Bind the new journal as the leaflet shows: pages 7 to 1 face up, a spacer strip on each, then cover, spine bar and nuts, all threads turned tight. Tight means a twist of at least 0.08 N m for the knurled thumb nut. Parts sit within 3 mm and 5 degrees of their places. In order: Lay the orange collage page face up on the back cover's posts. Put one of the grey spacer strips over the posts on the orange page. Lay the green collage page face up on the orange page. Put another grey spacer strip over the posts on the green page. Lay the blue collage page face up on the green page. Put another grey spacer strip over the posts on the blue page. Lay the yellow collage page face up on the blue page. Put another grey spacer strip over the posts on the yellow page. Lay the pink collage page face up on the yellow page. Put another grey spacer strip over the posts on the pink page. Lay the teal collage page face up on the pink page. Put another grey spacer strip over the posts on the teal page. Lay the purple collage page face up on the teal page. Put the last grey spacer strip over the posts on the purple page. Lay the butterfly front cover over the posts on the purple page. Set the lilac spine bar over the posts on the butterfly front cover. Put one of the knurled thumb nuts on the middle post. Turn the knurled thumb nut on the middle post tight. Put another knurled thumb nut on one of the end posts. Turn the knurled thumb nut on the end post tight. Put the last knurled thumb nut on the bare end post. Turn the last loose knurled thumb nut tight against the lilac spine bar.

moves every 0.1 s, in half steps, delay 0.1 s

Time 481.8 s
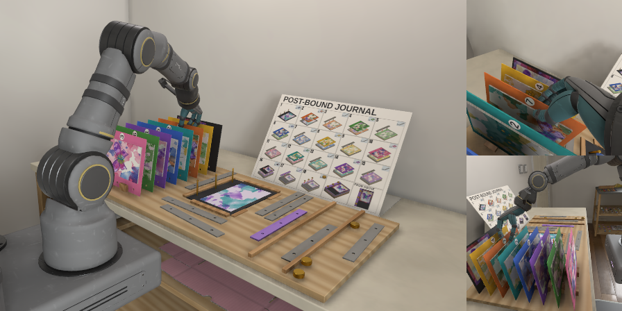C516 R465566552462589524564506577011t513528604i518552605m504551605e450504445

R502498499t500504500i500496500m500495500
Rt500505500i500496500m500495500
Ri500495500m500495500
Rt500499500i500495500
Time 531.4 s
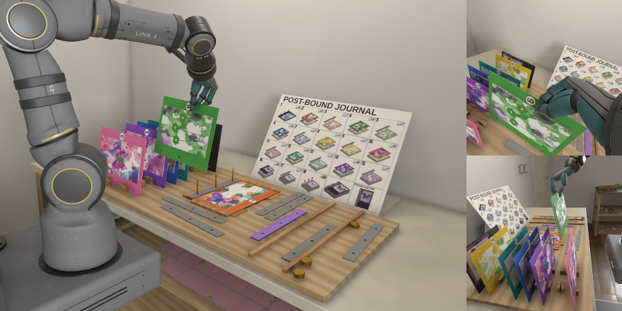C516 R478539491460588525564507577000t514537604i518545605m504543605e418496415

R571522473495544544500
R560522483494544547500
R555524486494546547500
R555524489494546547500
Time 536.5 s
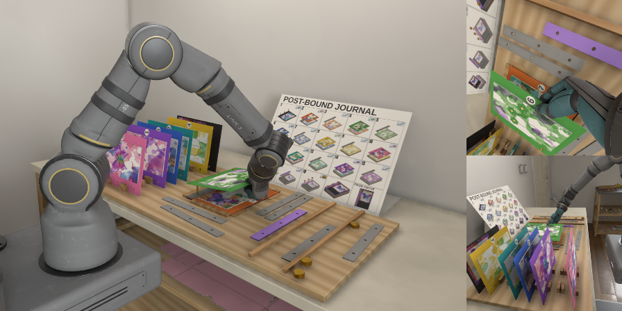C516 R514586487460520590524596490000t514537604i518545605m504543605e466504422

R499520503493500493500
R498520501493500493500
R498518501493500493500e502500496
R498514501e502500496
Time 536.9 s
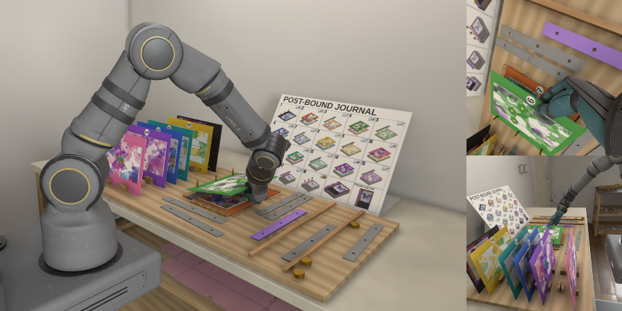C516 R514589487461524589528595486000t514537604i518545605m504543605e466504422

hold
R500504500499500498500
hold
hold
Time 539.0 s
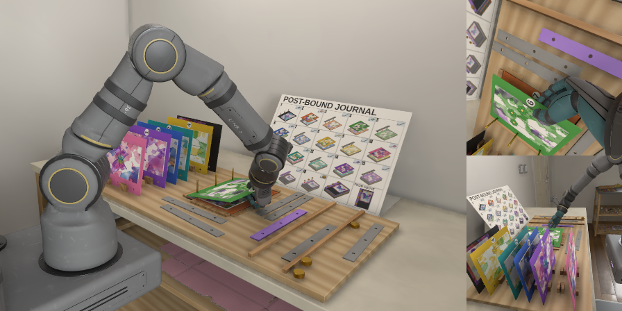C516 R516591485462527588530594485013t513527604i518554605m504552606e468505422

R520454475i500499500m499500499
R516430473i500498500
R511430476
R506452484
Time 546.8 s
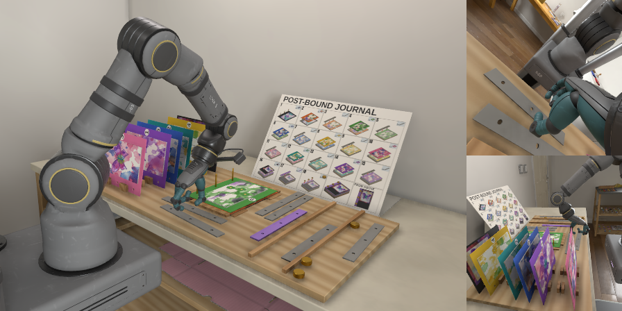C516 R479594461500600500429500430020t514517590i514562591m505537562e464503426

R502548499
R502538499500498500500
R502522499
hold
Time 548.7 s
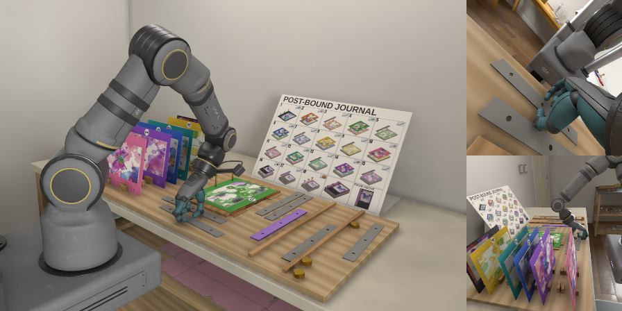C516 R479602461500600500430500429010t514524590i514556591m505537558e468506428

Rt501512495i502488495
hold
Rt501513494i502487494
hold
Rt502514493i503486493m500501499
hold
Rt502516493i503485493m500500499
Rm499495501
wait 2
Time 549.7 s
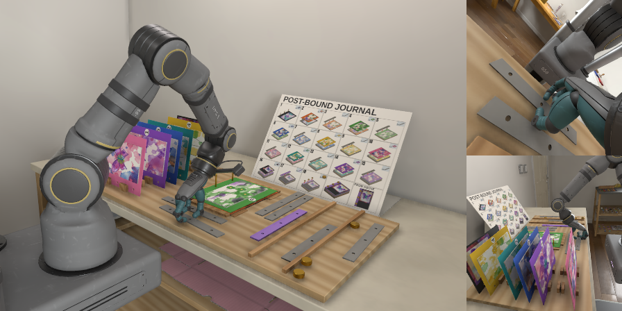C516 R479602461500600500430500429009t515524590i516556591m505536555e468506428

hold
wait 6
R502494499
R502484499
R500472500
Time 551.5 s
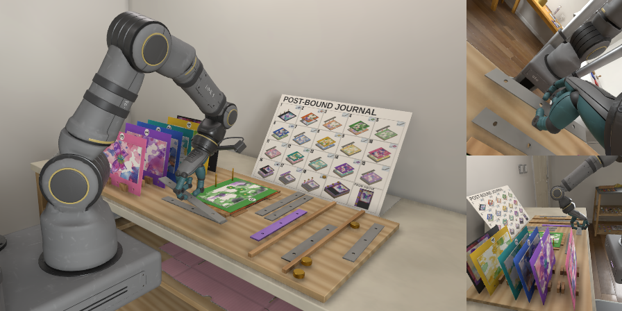C516 R479588461500600500430500429007t514524591i516555591m504533556e460501425

hold
R513496520497520499500
R523494543494538499500
R531492559492554498500
R534492564489560498500
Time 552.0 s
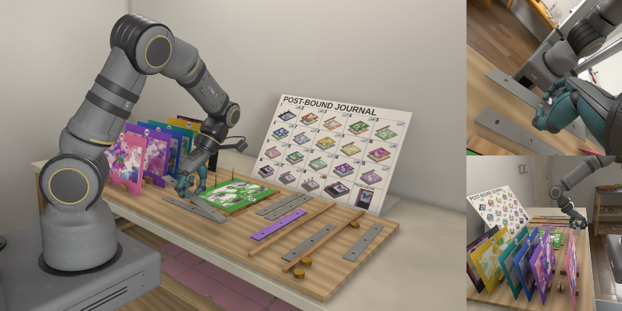C516 R480587464501600499424500435007t514524591i516556591m504533556e462502426

R535490566489562498500
R535490566492564498500
R533490567492564498500
R535490566492562498500
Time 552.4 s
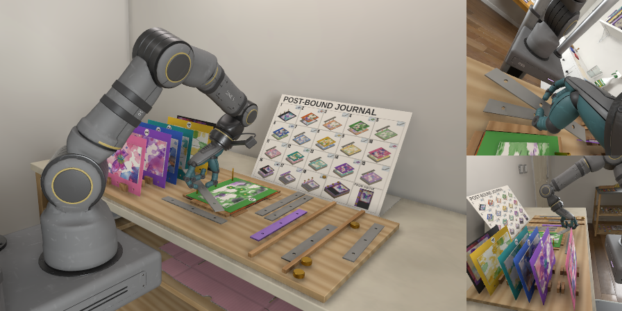C516 R485586474500600492407498463007t514524591i517556591m504533556e470508430

R535490566491562497500
R535490566491562497500
R535490566492564495500
R534490568493562497500
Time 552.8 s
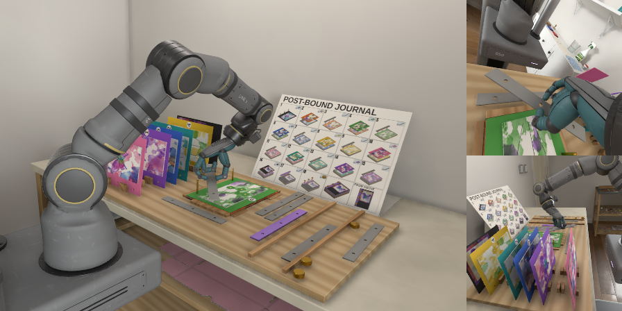C516 R491584484498599487400498498007t514524591i517556591m504533556e475513434

R535490566492562498500
R535492566492562498500
R535492566492564498500
R535494566493562497500
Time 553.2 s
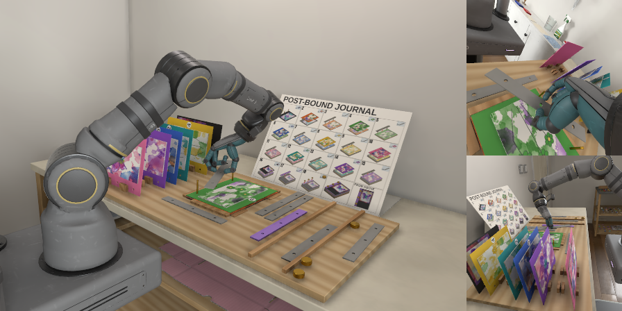C516 R496583495495598483405500532007t514524591i517556591m504533556e478518438

R533516562493560497500
R530536554493552497500
R521538536494536499500
hold
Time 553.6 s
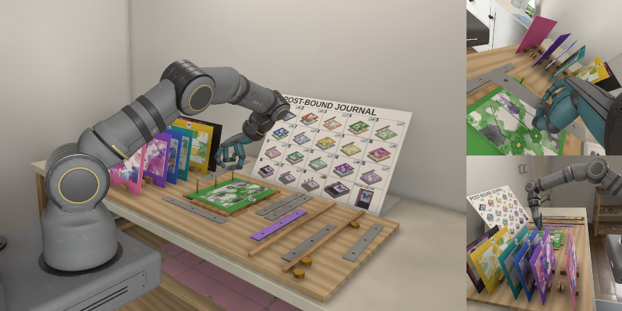C516 R501584505490598481421504561007t514524591i517556591m504533556e479522442

R505510508499508498500
R501502502
hold
R500498500502500499500
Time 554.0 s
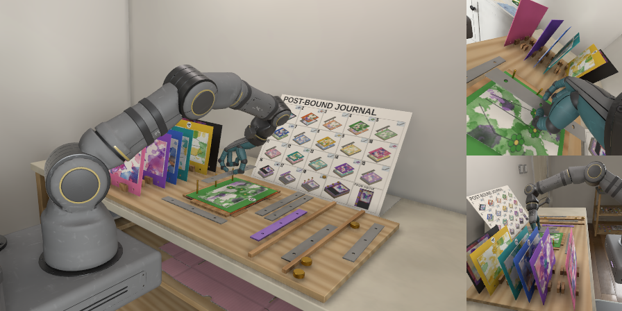C516 R503587508489597481427505568007t514524591i517556591m504533556e480524443

hold
hold
hold
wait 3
R474504512502500503500
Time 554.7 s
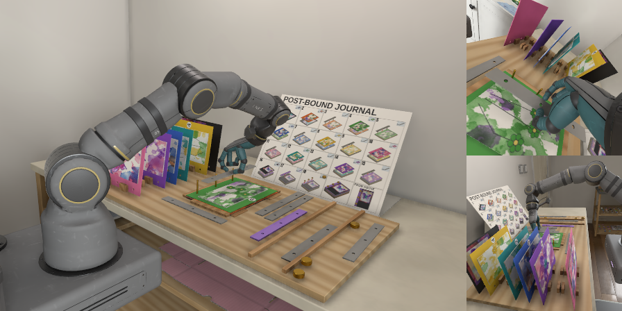C516 R503587508489598481427505568007t514524591i517556591m504533556e480523443

R449506524505502504500
R440508529506502506500
R450506525
R469506515
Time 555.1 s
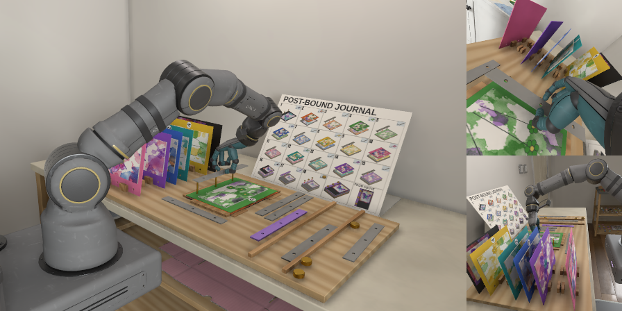C516 R497588510488598483427503568007t514524591i517556591m504533556e478521443

R485504507
R495506503
R498506501
R498508501
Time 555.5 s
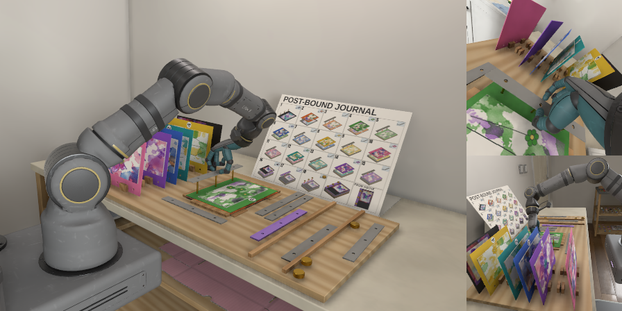C516 R493589513487598484427501569007t514524591i517556591m504533556e478521443

R498506501
R498506501
R500504500
R502502499
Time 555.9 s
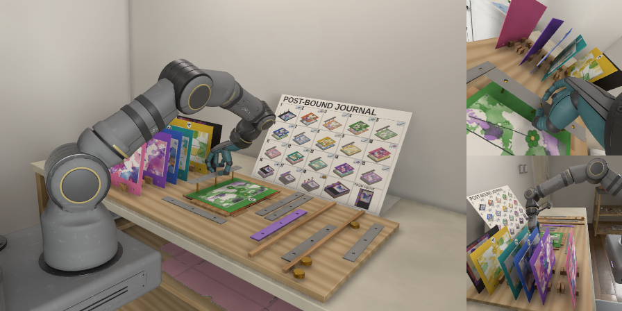C516 R493590513487598484427501569007t514524591i517556591m504533556e478521443

hold
hold
hold
R500512500
R500526500
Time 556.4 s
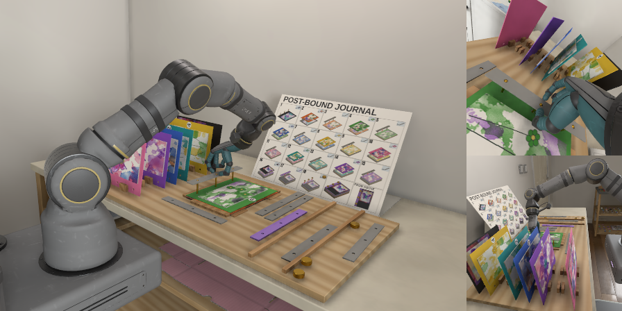C516 R493591513487598484427501569007t514524591i517556591m504533556e478521443

R500534500
R502534499
R502530499
R502524499
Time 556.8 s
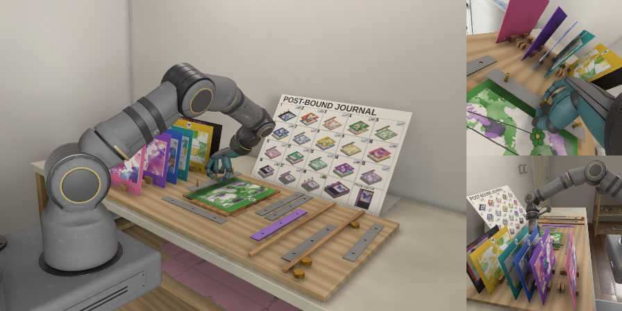C516 R493596513487598484427501569007t514524591i517556591m504533556e479523444

R500516500
hold
hold
hold
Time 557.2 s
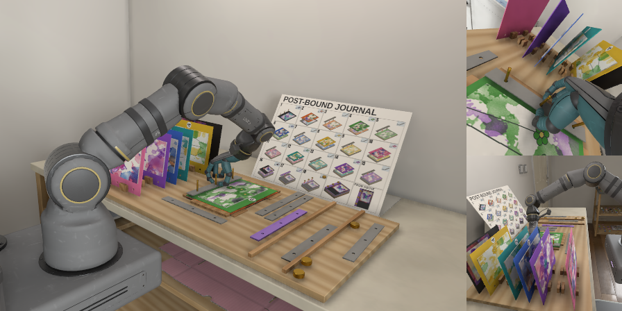C516 R493599513487598484427501569007t514524591i517556591m504533556e480524444

hold
Rt501508497i501492497
Rt500501500i500499500
Rt500499500i500501500
Rt500498500i500502500
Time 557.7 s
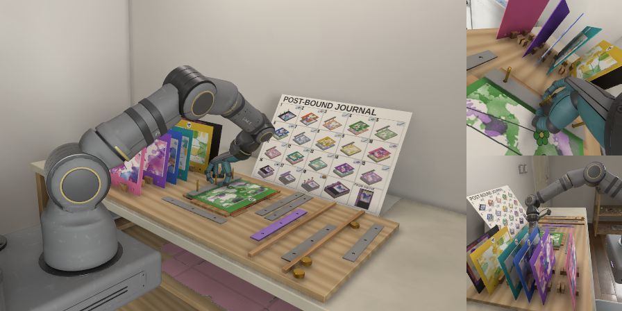C516 R493599513487598484427501569007t515524591i517555592m504533556e480524444

Rt500497501i500503500
Rt500495500i499504500m500501502
Ri498503500m501502504
Ri498502500m501503505
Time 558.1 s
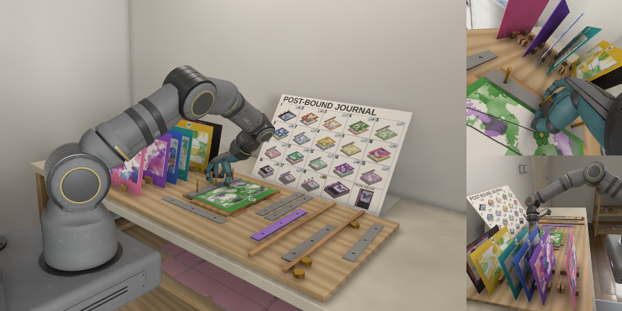C516 R493598513487598484427501569013t514520591i516559592m504533557e480524444

Rt499499499
Ri499500500m500502502
R502492499m500501501
R502478499
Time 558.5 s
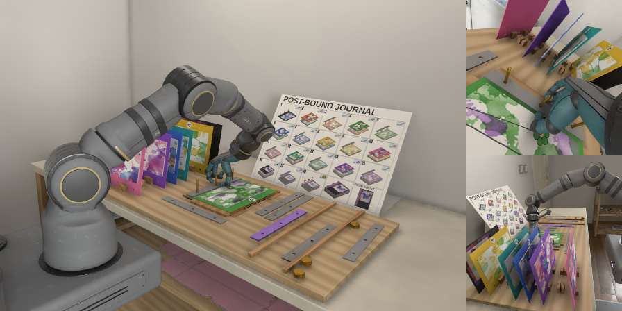C516 R493598513487598484427501569017t514519590i514560592m505536562e480524444

R500456500
R499432498
R499410498
R499394498
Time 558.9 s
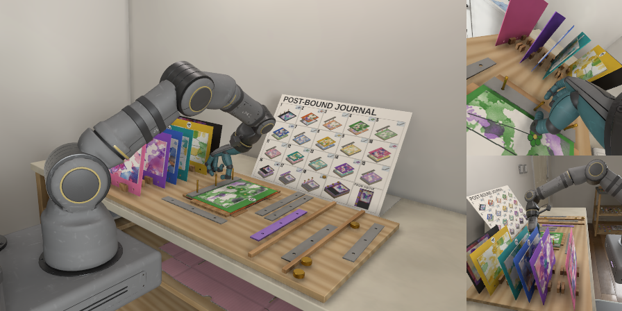C516 R493591513487598484427501569017t514519590i514560592m505536562e478522444

R500406500
R500438500
hold
hold
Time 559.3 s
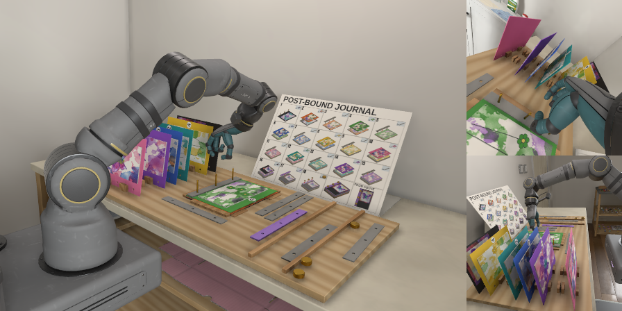C516 R493578513487598484427501569017t514519590i514560592m505536562e475518442

hold
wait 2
Rt501498504i499503505m500500504
Rt501491510i500512511m499504519
Rt502480513i501522512m498524537
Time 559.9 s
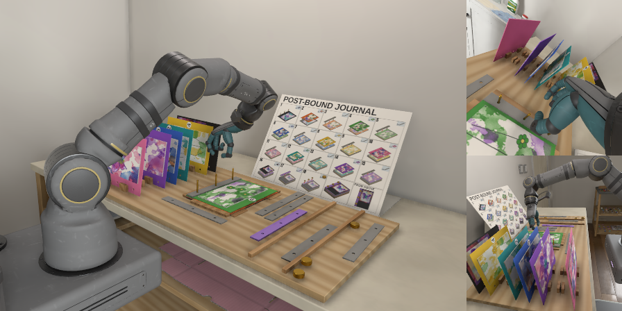C516 R493577513487598484427501569018t514518591i514561593m505536563e475518442

Rt501476509i504521507m499544536
Rt499481503i502513502m499544522
Rt498490500i503506500m500532507
Rt498495499i502503499m500516500
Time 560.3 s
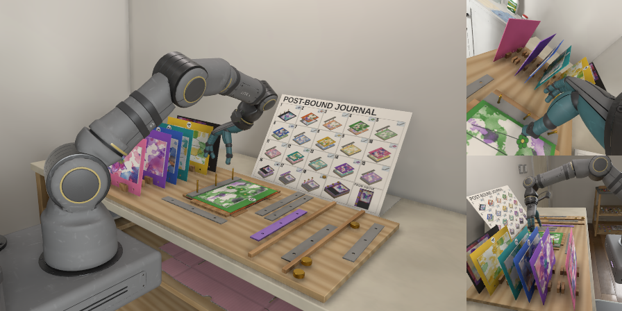C516 R493577513487598484427501569073t515494604i516586605m503574605e475518442

hold
hold
R482470509498520504500t500503501i500498500m500497500
R465442520498542508500t500509501i500493500m500491500
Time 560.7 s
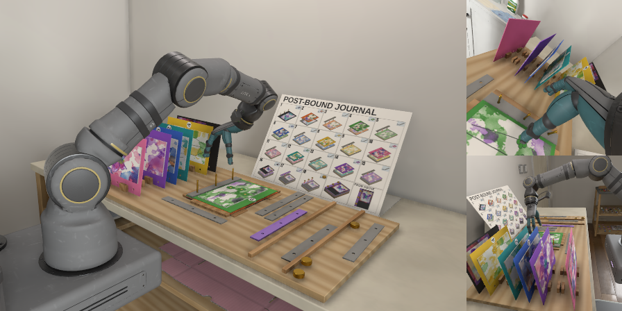C516 R493577513487598484427501569080t513489603i518586605m503590605e475518442

R449420528498560511500t500511501i500491499m500487500
R443416530497566514500t500512500i500493499m500487500
R441418531497568514500t500511500i500492499m500488500
R441424531497570514500t500512500i500488500m500488500
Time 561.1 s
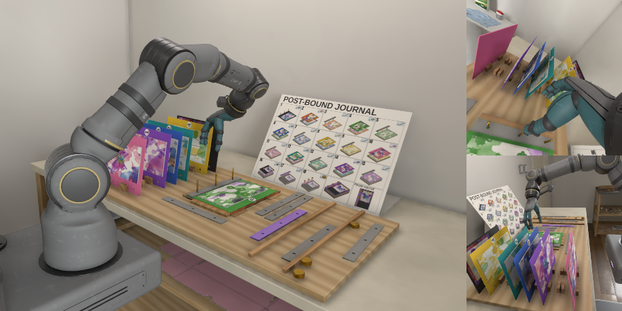C516 R486567517478597487448499585063t513501605i518576605m503577605e469510438

R441432531497570514500t500513500i500488500m500488500
R441438531497570514500t500512500i500488500m500488500
R441448531497570514500t500510500i500489500m500488500
R441458531499570513500t500509500i500495500m500495500
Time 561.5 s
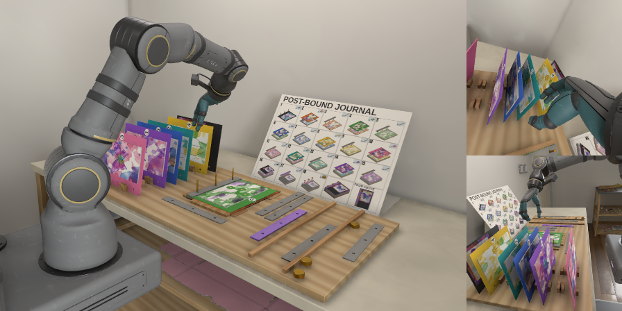C516 R476556522468595496484499599034t513515605i518562605m504562605e457501433

R440472532499570513500t500503500i500495500m500496500
R440486532499570513500t500504500
R440498532497568514500t500507498i500494498m500497499
R438510530497568514500t500502500i500499500m500499500
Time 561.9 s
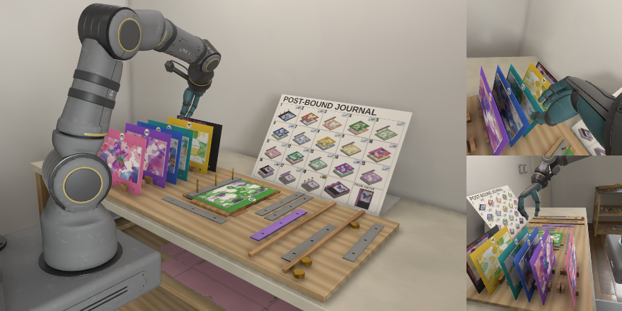C516 R466550528462592508523501597020t513522605i518555605m504555605e445497429

R433528536499566513500
R429542541499560510500i500502501
R444536536500540507500
R466522522
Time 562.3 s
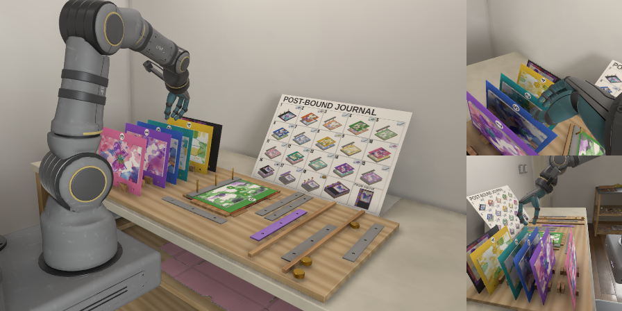C516 R456554534461590521556505582017t513524605i518554605m504554605e439496427

hold
R497502502501504502500
hold
hold
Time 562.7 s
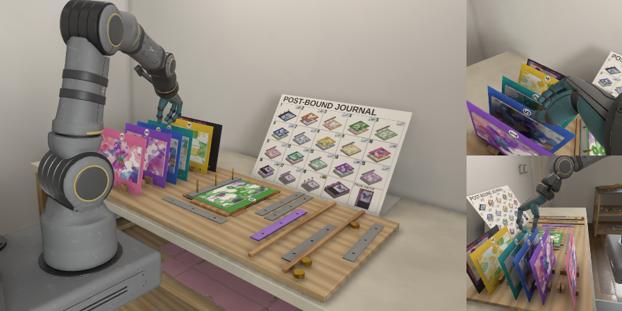C516 R451557536462589524564506577017t513524605i518554605m504554605e439496428

hold
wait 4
R502522496
R503542493501498502500
R500552493
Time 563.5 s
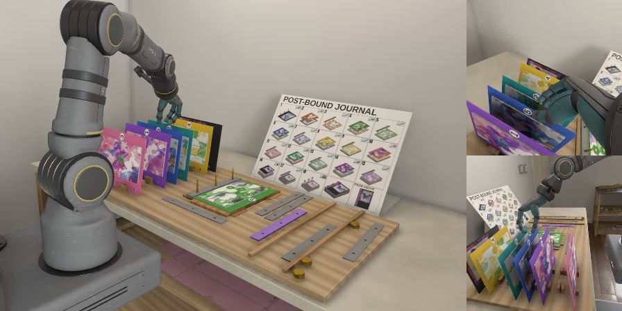C516 R451558536462589525564506577017t513524605i518554605m504554605e439496429

R500546493
R500530496
R501514497
hold
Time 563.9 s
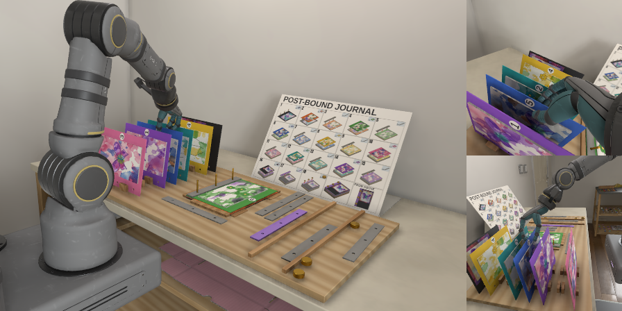C516 R451565535461589525563506577017t513524605i518554605m504554605e440496430

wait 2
Rt500504500i500497500m500497500
Rt500506500i500495500m500495500
Rt500506500i500494500m500495500
Rt500506500i500494500m500495500
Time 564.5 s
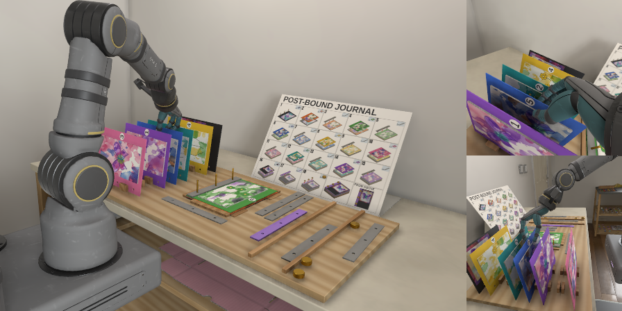C516 R451565535461589525563506577012t513527605i518552606m504552605e440496430

Rt500506500i500494500m500495500
Rt500505500i500494500m500495500
Rt500505500m500495500
Rt501513495i499491496m500497498
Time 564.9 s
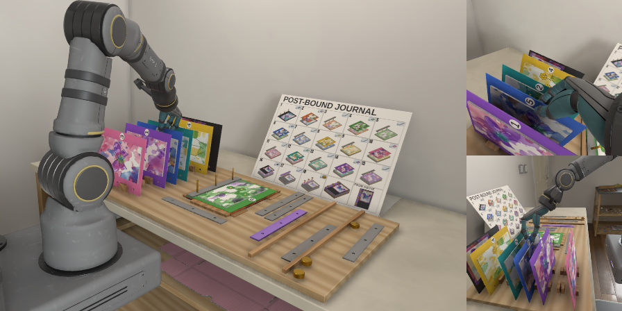C516 R451565535461589525563506577000t513533605i518545606m504545605e440496430

Rt503526487i498483491m500494495
Rt505534478i498477486m501490493
Rt505532479
Rt504532480i497476486m500489494
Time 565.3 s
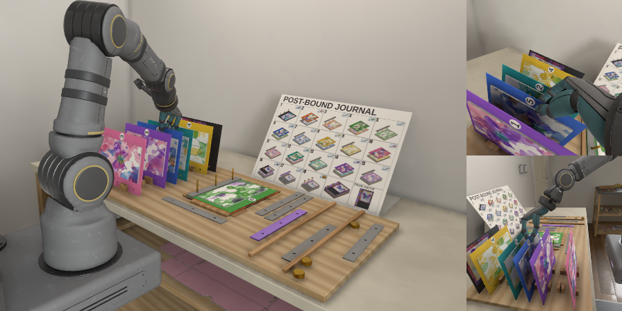C516 R451565535461589525563506577000t513536604i518544606m503544604e440496430

hold
hold
Rt505532481
hold
hold
Rt504532481
hold
Rt503533480
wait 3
R504474502
R511448502
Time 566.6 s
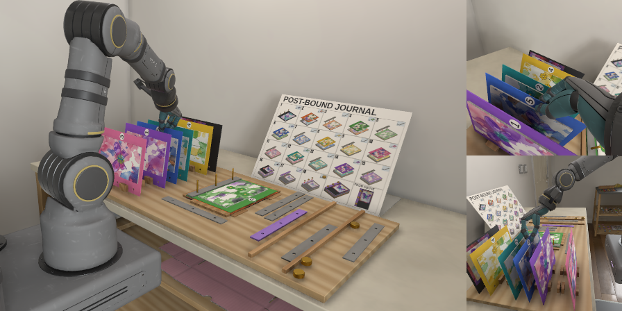C516 R451565535461589525563506577000t514536604i518544605m507544604e440496430

R534420490
R560406471
R587408447
R604422429
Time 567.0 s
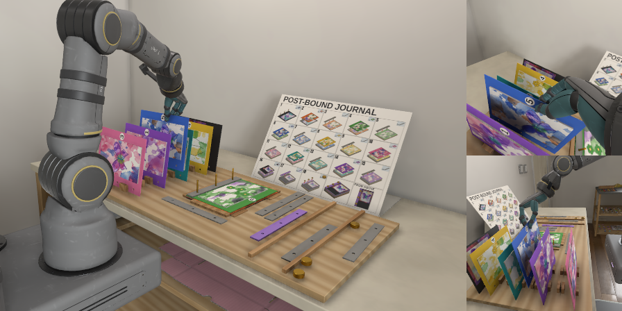C516 R457553533461589525563506577000t514536604i518544605m507544604e438495427

R616444414
R619464404
R620480399
R621490396
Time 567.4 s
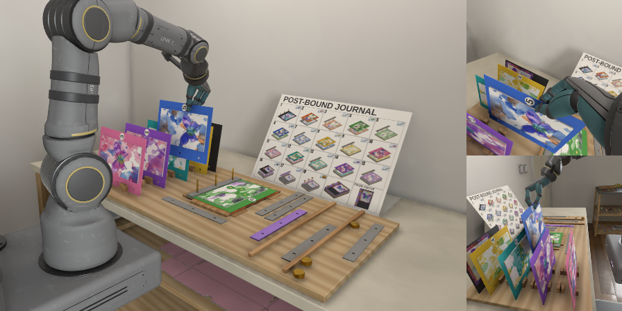C516 R475545520461589525563506577000t514536604i518544605m507544604e436495421

R620498394499504506500
R618506398498510511500
R600516415496522524500
R579526435496534534500
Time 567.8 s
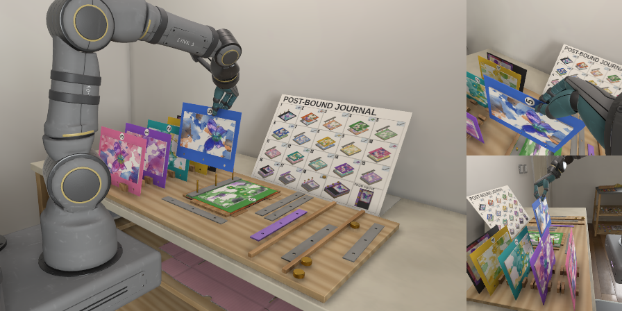C516 R493544503459587526565509575000t514536604i518544605m507544604e437494420

R560534452495542541500
R547538463494546547500
R542540469495546548500
R540538470495546548500
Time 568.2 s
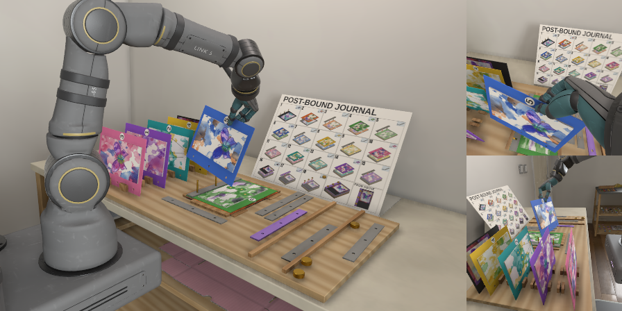C516 R502548496448579533575524561000t514536604i518543605m507544604e442495421

R538538471495546548500
R538538471494546547500
R538540471494546547500
R538540471495546548500
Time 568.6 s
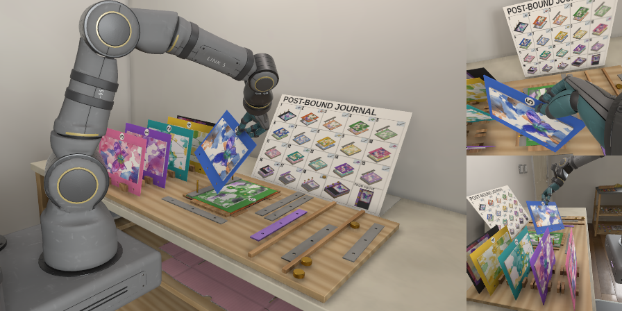C516 R508555491438563548579549538000t514536604i518543605m507544604e448496422

R537540469495548548500
R537540469495548548500
R535540470495546548500
R534540471495546548500
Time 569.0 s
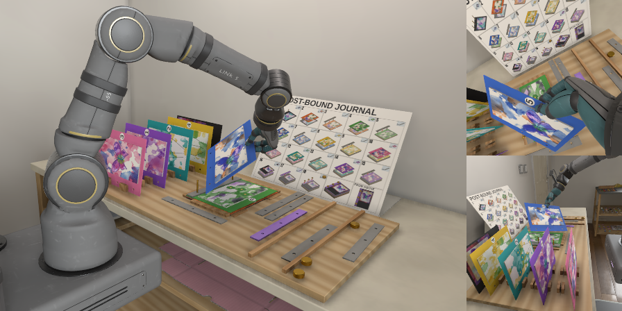C516 R514561487438547563570570516000t514536604i518543605m507544604e453498423

R534544471495546548500
R533548469494546547500
R529556472495546548500
R527566476495546548500
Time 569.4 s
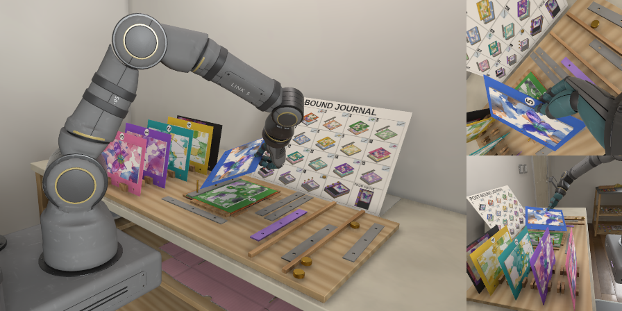C516 R520568482445533577551586499000t514536604i518543605m507544604e460501424

R524578478494546549500
R520582480494544547500
R515564486496532534500
hold
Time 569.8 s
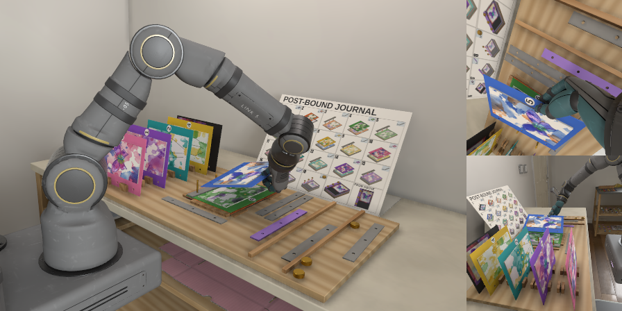C516 R524579479459523588524596487000t514536604i518543605m507544604e467505426

hold
hold
hold
R500500500
hold
